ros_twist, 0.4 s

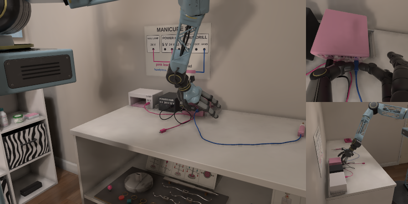R 878 -14 40, 63 0 -78, 17 -98 13, 8, tips 0 -18 158, 30 95 176, 0 13 160, -30 94 177. Base. Camera -128 -655 420, 70 66 -27, 68 -73 -4

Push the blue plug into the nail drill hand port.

twist: {linear: {x: -0.021, y: -0.004, z: 0.020}, angular: {x: 0.00, y: 0.00, z: 0.00}}
gripper: {position: 0.016}
thumb: {thumb_x: 0.000, thumb_y: -0.015, thumb_z: -0.001}
index: {index_x: 0.000, index_y: 0.007, index_z: -0.004}
middle: {middle_x: 0.000, middle_y: 0.017, middle_z: -0.003}
ring: {ring_x: 0.000, ring_y: 0.007, ring_z: -0.002}
cmd_vel: {linear: {x: 0.000, y: 0.000}, angular: {z: 0.000}}
